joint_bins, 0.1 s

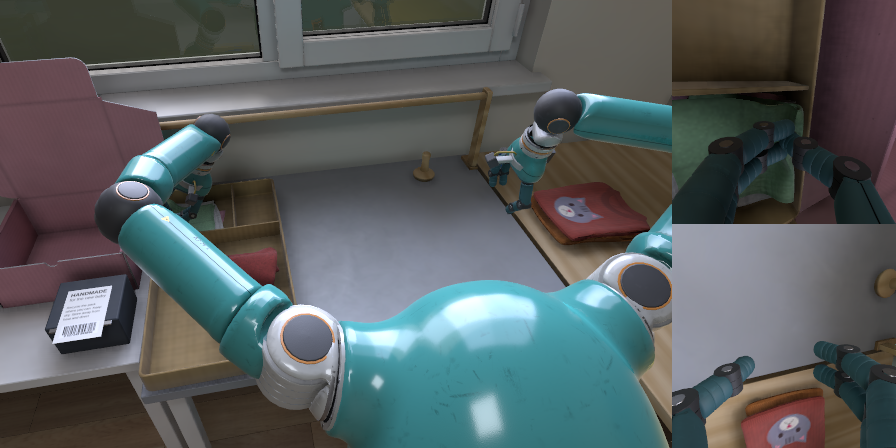R joints 144 95 -82 131 102 -88 69, 454 -241 140, 31 -1 -95, 95 -1 31, 52, tips 0 -35 145, 12 34 147, -12 34 146. L joints 133 76 -101 78 -99 96 118, 617 453 58, 0 51 -86, -1 86 51, 0, tips 0 5 145, 12 1 146, -12 -3 145. Torso joints 264. Base. Camera -226 253 721, 74 -15 -65, -20 -98 0

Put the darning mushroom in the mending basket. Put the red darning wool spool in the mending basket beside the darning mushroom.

128 128 128 128 128 128 128 107 128 128 128 128 128 128 128 128 128 131 128 130 127 131 131 127 1 128 128 128 128 128 128 128 128 128 128 128 128 128
